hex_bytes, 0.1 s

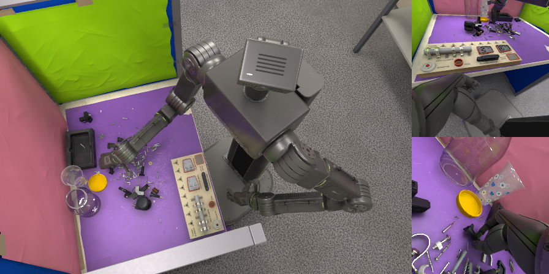R -353 1372 391, -3 99 16, -98 0 -21, 1, tips 13 30 105, 13 49 106, 5 37 55, -8 34 50, -18 34 45. L 191 1344 303, 8 73 68, 88 -38 30, 81, tips 13 10 103, 18 -89 104, 3 -90 105, -11 -90 102, -24 -88 86. Base. Camera 1385, 4 93 36, 100 -4 0

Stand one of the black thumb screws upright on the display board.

7F88007CC800800800FFB800800800800800800800800800800800800800800800800800800800800800000800800800800800800800800800800800800800800800800800800
